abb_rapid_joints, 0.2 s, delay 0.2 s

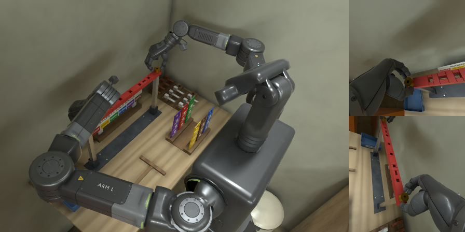R joints 88 60 -87 75 111 -62 -40, 544 -354 316, -1 -1 -100, 65 76 -1, 31, tips 15 24 124, 24 70 125, 7 70 125, -10 41 65, -21 39 59. L joints 92 25 -92 96 54 -89 92, 540 81 316, 1 -1 -100, -94 -34 0, 31, tips 15 -24 124, 23 -70 125, 6 -70 126, -10 -40 65, -22 -40 58. Torso joints 370. Base. Camera -45 472 1127, 32 -59 -74, -80 -59 11
T_ROB_R: MoveAbsJ [88.5,60.3,-87.0,75.3,111.0,-62.0,-40.2], vmax, fine, tool0;
T_ROB_R: g_MoveTo 31.2;
T_ROB_R: Set_thumb [15.3,23.7,124.3];
T_ROB_R: Set_index [23.8,70.2,125.1];
T_ROB_R: Set_middle [6.6,69.6,124.8];
T_ROB_R: Set_ring [-9.8,40.7,64.8];
T_ROB_R: Set_little [-21.1,39.2,59.2];
T_ROB_L: MoveAbsJ [91.5,24.7,-91.9,95.9,53.8,-89.0,92.4], vmax, fine, tool0;
T_ROB_L: g_MoveTo 30.5;
T_ROB_L: Set_thumb [15.0,-24.2,124.3];
T_ROB_L: Set_index [23.3,-69.8,125.2];
T_ROB_L: Set_middle [6.0,-69.6,125.6];
T_ROB_L: Set_ring [-9.7,-40.4,65.1];
T_ROB_L: Set_little [-21.7,-39.9,57.9];
Set_torso [370.3];
Set_base [0.0,0.0,0.0];

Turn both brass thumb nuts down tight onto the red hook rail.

T_ROB_R: MoveAbsJ [87.2,42.3,-82.3,42.2,120.7,-95.8,-94.2], vmax, fine, tool0;
T_ROB_R: g_MoveTo 31.4;
T_ROB_R: Set_thumb [15.6,23.1,124.3];
T_ROB_R: Set_index [23.8,70.3,125.0];
T_ROB_R: Set_middle [6.6,69.1,124.7];
T_ROB_R: Set_ring [-9.8,40.7,65.0];
T_ROB_R: Set_little [-20.8,39.2,59.3];
T_ROB_L: MoveAbsJ [94.4,9.6,-96.8,75.1,67.2,-109.0,127.9], vmax, fine, tool0;
T_ROB_L: g_MoveTo 30.4;
T_ROB_L: Set_thumb [14.3,-23.9,124.3];
T_ROB_L: Set_index [23.3,-69.9,125.1];
T_ROB_L: Set_middle [5.9,-69.5,125.6];
T_ROB_L: Set_ring [-9.7,-40.5,66.1];
T_ROB_L: Set_little [-21.3,-38.9,59.2];
Set_torso [373.3];
Set_base [0.1,-0.1,0.0];
